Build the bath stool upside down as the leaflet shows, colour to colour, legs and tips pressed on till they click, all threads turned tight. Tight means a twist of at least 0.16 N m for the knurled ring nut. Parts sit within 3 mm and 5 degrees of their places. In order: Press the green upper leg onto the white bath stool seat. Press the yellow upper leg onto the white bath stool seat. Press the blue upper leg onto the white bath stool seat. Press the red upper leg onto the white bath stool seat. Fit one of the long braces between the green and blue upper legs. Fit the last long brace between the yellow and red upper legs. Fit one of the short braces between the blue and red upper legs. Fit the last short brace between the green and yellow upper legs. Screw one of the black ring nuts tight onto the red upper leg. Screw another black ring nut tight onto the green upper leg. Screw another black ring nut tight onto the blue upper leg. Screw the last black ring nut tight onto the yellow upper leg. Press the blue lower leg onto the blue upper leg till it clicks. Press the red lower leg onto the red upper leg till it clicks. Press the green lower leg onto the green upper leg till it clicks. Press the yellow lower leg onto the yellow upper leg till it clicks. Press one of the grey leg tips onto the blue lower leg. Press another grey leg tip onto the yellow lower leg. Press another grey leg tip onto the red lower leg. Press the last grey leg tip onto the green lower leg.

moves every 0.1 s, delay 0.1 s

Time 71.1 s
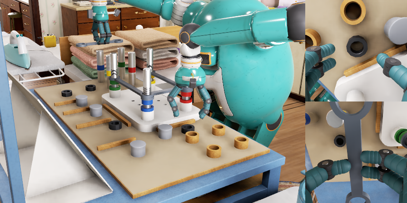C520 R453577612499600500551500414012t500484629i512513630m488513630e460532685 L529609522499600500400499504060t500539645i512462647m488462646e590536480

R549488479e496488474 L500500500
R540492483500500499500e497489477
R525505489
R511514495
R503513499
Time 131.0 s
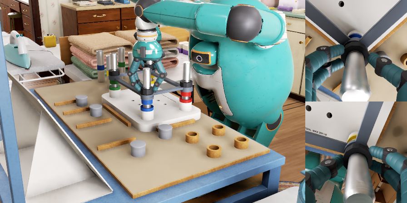C520 R498595604499600500422499562033t500476644i512525646m488525646e460522666 L497592534499600500590501457033t500525645i512476646m488475646e557539489

L500500500500506500500
hold
hold
Rt500507498i500494499m500494499 L501500500500499500500t500492498i500506499m500506499
R501501501500498500500t500499500i500499500m500499500 L501500500500498500500t500499500i500501500m500501500
Rt500498500i500501500m500501500 Lt500502500i500499500m500499500
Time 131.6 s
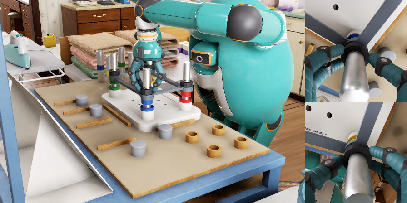C520 R498595604499600500422499562033t500475645i512526646m488525646e460522666 L497592534499600500588501453034t500525645i512475646m488475646e557538489

Rt500497500i500503500m500503500 L500500500t500503500i500497500m500498500
R501501500t500497500i500504500m500504500 Lt500504500i500496500m500497500
R501500500500498500500t500492500i500507500m500508500 L500500500500498500500t500508500i500492500m500492500
R500500500500489500500i500507500 L500500500500488500500i500493500m500492500
R500499500500477500500i500504500 L500500500500475500500m500495500
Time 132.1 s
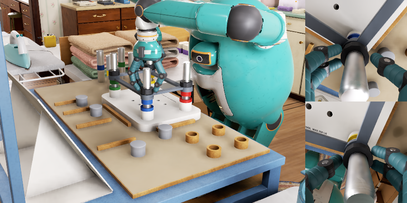C520 R498595604498600500420499560043t500470645i512531646m488530646e460522666 L498592534499600500589501455043t500531646i512471647m488470647e557538489

R499499501500462500500t500497501 L500500500500460500500t500503500i500497500
R499499501500451500500m500501501 L500500500500448500500e500493502
R499499501500447500500 L500500501500443499500t500501500
R499499501500447500500 L500500501500443499500
R499500501500445500500 L500501501500442500500e500493502
